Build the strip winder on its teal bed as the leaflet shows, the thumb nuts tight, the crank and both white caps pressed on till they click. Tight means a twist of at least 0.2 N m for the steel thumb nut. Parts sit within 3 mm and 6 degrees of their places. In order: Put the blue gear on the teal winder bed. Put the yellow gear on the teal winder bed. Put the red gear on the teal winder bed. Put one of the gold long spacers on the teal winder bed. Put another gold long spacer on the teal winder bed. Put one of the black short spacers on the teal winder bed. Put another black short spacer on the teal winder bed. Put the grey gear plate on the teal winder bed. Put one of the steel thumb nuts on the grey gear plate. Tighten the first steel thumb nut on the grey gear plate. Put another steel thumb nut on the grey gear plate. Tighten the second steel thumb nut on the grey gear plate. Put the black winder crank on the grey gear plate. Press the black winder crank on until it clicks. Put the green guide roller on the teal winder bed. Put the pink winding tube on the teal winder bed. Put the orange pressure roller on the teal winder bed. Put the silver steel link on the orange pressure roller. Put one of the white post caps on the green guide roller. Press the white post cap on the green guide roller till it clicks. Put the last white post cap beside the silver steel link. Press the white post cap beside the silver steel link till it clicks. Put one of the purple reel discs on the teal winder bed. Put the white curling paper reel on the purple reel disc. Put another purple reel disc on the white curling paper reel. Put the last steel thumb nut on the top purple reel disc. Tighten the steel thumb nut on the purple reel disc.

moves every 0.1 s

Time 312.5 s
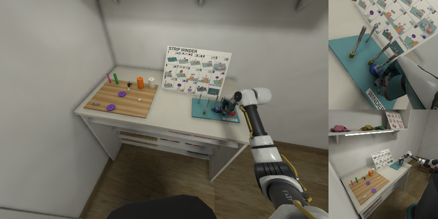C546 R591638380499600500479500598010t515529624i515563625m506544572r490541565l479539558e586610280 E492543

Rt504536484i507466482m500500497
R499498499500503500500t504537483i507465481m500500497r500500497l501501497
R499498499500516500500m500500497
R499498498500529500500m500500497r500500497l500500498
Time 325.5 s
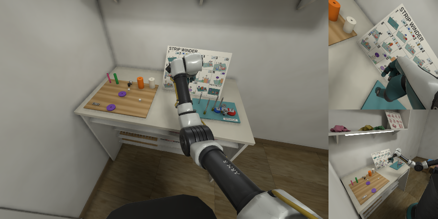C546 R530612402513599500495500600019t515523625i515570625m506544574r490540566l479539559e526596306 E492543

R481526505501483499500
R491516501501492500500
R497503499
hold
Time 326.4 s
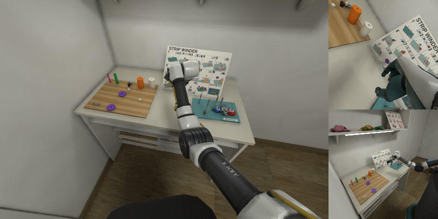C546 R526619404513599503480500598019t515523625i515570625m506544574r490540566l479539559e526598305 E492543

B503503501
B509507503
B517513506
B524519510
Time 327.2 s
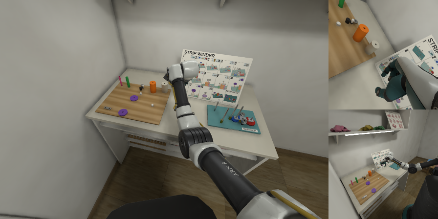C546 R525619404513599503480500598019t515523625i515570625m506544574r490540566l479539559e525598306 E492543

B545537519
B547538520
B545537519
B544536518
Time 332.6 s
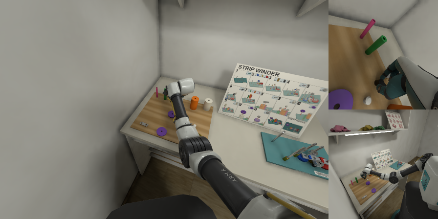C546 R524641403513599503480500598006t515531624i516559625m506544569r490540561l479539555e526605300 E492543

R499482499m500500497r500500497l500500498
R500467499
R504457498
R510457496m500500497r500501498l500501498
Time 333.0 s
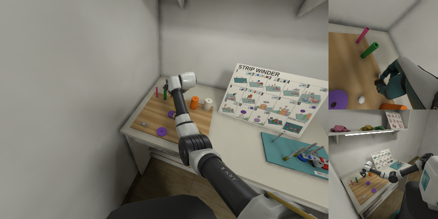C546 R525630403513599503480499598006t515531624i516559625m506544567r490540559l479539553e526603302 E492543

R523461494
R534466492500499500500
R544474490m500501498r499501499l500501499
R550479489
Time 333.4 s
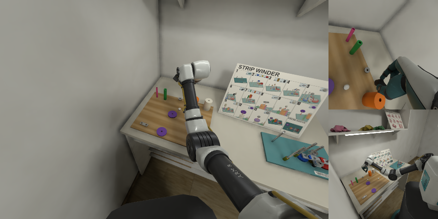C546 R535618401513599504479499598006t515531624i516559625m506544564r490540557l479540552e534602304 E492543

R552482488499499499500
R552482488r500502499l500501500
R550482488500499500500
R551481488
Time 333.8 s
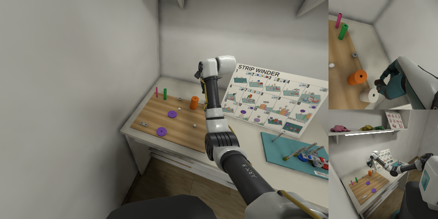C546 R560610396514599503478500598006t515531624i516559625m507545563r490542556l478542551e551602304 E492543

R551482488500499500500
R552482488
R552482488500499500500
R551481488
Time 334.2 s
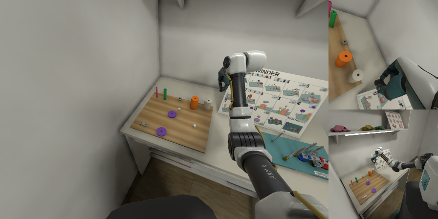C546 R581603391514599503477500597006t515531624i516559625m507545563r490543556l478542551e570599302 E492543

R551481488500499500500
R552481487500499500500
R552482487500499500500
R551482488
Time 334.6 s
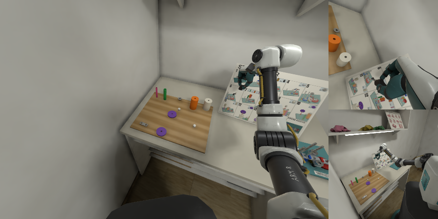C546 R603597387514599503475500597006t515531624i516559625m507545563r490543556l478542551e586591298 E492543

R551481488500499500500
R551481488
R551481488
R548483489501499500500
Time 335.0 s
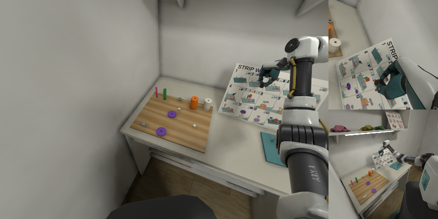C546 R625590382513599503474500597006t515531624i516559625m507545563r490543556l478542551e595580296 E492543

R529488492
R509494496
hold
hold
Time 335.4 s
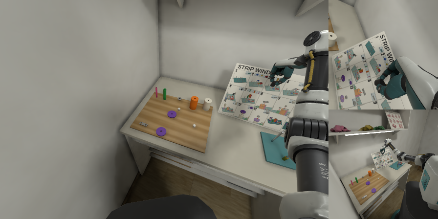C546 R633587381513599504473500596006t515531624i516559625m507545563r490543556l478542551e597575296 E492543

hold
R499499498
B499500496
R499498498 B494499484
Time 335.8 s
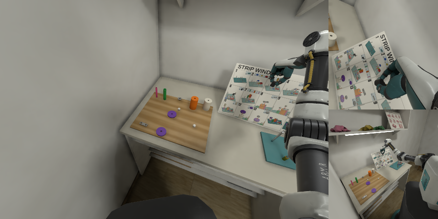C546 R633587381513599504473500596006t515531624i516559625m507545563r490543556l478542551e597575296 E492543

B487499467
B481499451
B477499439
B475499434
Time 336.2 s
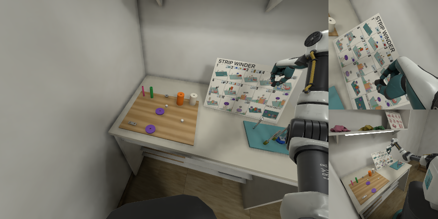C546 R633587380513599504473500596006t515531624i516559625m507545563r490543556l478542551e598575295 E492543

B475499433
B477499436
B480499445
B485499461
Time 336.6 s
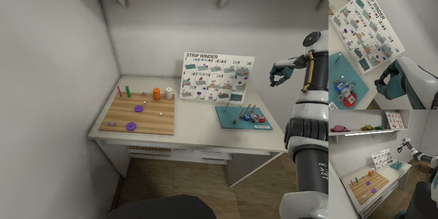C546 R632587381513599504473499596006t515531624i516559625m507545563r490543556l478542551e597575297 E492543

B492499478
hold
hold
hold
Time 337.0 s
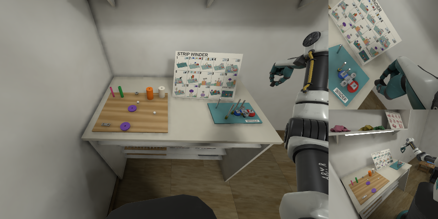C546 R632587381513599504473499596006t515531624i516559625m507545563r490543556l478542551e597575297 E492543

hold
hold
hold
R497512499500503498500
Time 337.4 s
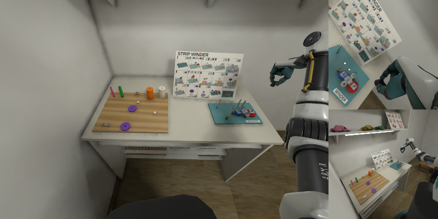C546 R633587381513599504473500596006t515531624i516559625m507545563r490543556l478542551e597575296 E492543

R495526501501505496500
R495535500501504497500
R498535498
R500536498
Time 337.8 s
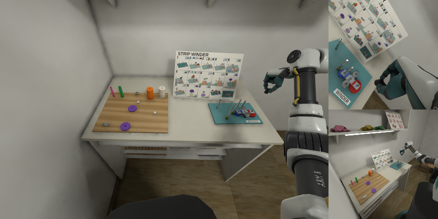C546 R632600381517598504478500598006t515531624i516559625m507545563r490543556l478542551e599584290 E492543

R500537498
R499537499
R498536499
R498536498
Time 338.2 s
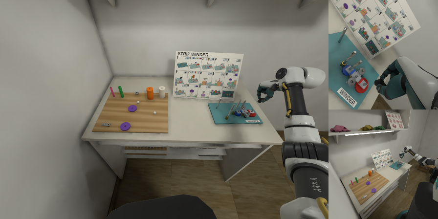C546 R632617381517599504478500598006t515531624i516559625m507545563r490543556l478542551e599590287 E492543

R499534498
R499521498
hold
R499498499
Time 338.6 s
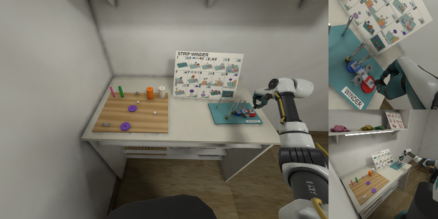C546 R632627381517599504478500598006t515531624i516559625m507545563r490543556l478542551e598593285 E492543

hold
hold
R499500500
R498503501499500501500
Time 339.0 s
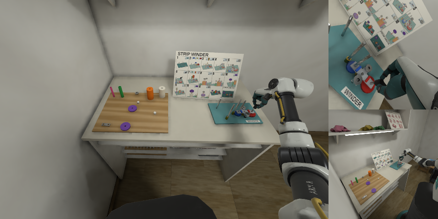C546 R632627381517598504478500598006t515531624i516559625m507545563r490543556l478542551e597593285 E492543

R498505500
R499505499
R499506498
R499506498
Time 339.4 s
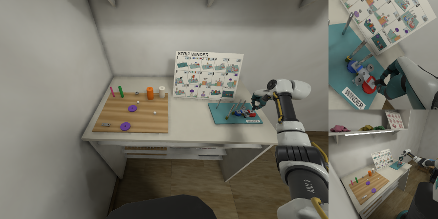C546 R632630382516599503478500598006t515531624i516559625m507545563r490543556l478542551e596594286 E492543

hold
R499500499
hold
hold
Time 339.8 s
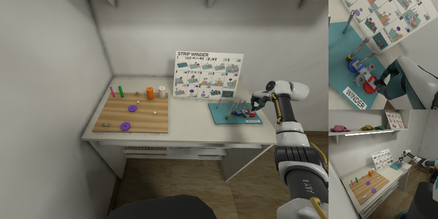C546 R632632382516599503478501598006t515531624i516559625m507545563r490543556l478542551e596594286 E492543

R499502498
R499506498
R499507498
R499504499
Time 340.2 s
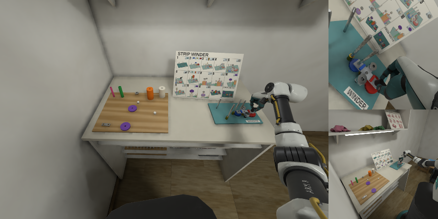C546 R632634382516599503478500598006t515531624i516559625m507545563r490543556l478542551e596595286 E492543

R499501499
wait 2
Rt501505499i501496499
Rt501500500i500499500
Rt500498500i500502500
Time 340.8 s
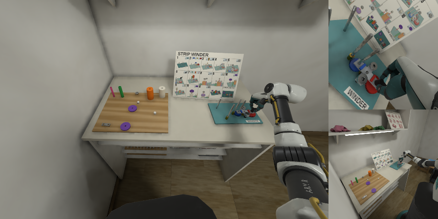C546 R632635382516599503478500598008t515530624i516560626m507545563r490543556l478542551e595595287 E492543

Rt500496500i499504500
Rt500496500i500504500
R499498498
Rt500499500i500504500m500501503r500498503l500500502
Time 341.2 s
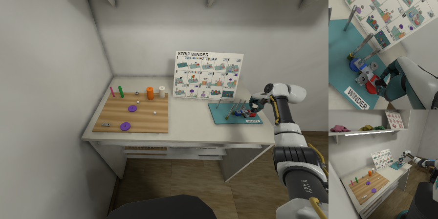C546 R632635382516599503478500598014t515526624i516564626m507545563r490543556l478542551e595595286 E492543

Rm500499507r500498506l501498505
Rt500501500m500499504r500499504l501497505
Rm500499506r500500503l501498505
R499495498m500499505r500500502l500500503
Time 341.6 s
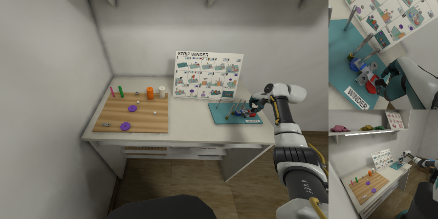C546 R632635382516599503478500598014t515527624i515567626m507544570r490541561l479539557e595595286 E492543

R499491498500500501500l500500502
R499488498m500500502r500500502l500500502
R499487497500500501500m500500502r500500502
R499489497500500501500r500500502
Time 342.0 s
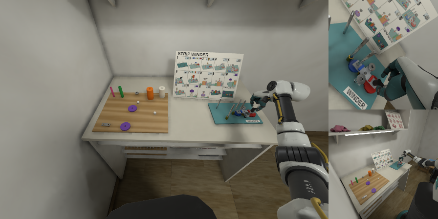C546 R632631381515599503478500598013t515527624i515567625m507543574r490541564l478539559e596594286 E492543

R499493498500500501500r500500502
hold
Rr500499501
hold
Rt500505500i500495500
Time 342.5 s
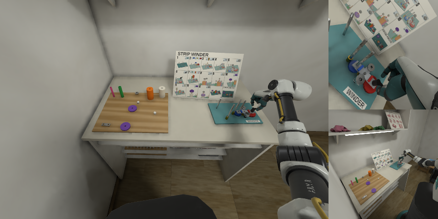C546 R632630381514599503478500598013t515527624i515567625m507543574r490540566l478539559e597593286 E492543

hold
Ri500495500
Rt500504500i501494500
Rt500504500
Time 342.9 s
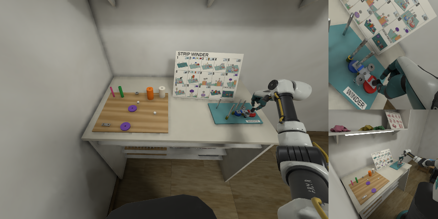C546 R632630381514599503478500598004t515533624i516560626m507543574r490540566l479539559e597593286 E492543

Ri501494500
Rt499504500i500494500
Rt499504500i500494500
Rt499504500i500495499
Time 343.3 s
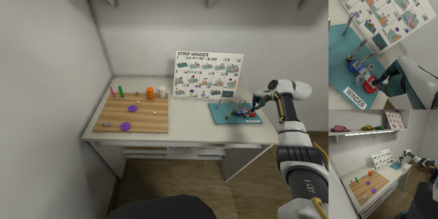C546 R632630381514599503478500598000t515537624i516553626m507543574r490540566l479539559e597593286 E492543

Rt500504500
R499499499t500505500
R499500499t500501500
R499502499t501505498i501493498m500500498r500501499l500500499
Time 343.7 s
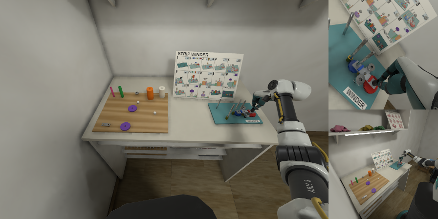C546 R632631382514599503478500598000t515540625i516552626m507543574r490540566l478539559e597593286 E492543

R499505498i501494498m500500497r500500497l500500498
R499506498m500500497r500500497l501500497
R499508498t501506498i501494498m500500497r500500497
R499510498m500500497r500500497l501501498
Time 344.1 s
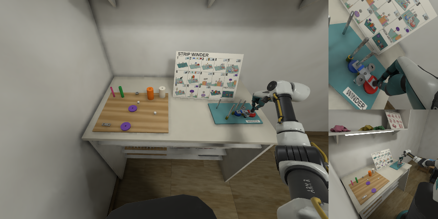C546 R632632382514599504478499598000t515539624i517551625m507543570r490540562l479539556e597594287 E492543

R499512498m500500497l500501498
R499512498m500500497r500501498
Rm500501498l500500498
hold
Rr500501499l500500499
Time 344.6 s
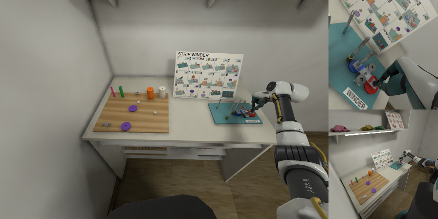C546 R632632383514599504478499598000t514539624i517551625m507544567r490541560l479540554e597594288 E492543

R499508497
R499502497
R500497498
R499493498m500500499
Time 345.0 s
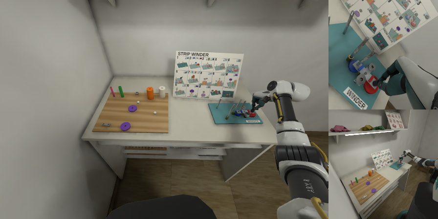C546 R632632382513599503478500598000t515539624i517551626m507544567r490542559l478540554e596593287 E492543

R499491498
Ri501494498
hold
Ri501494498
hold
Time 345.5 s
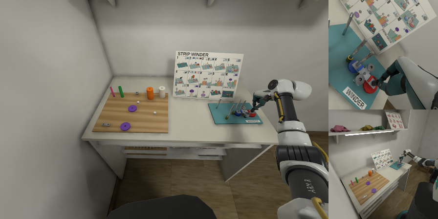C546 R632630382514599503478500598000t515540624i517551625m507544566r490542559l478540554e597593286 E492543

Rt501504499i501496499m500500501
Rt501497500i500504500m500499504r500500502l500500502
Rt500490500i498513500m500499507r500498504
Rt500488500i498516500m499500507l500499505
R499498498r500498503
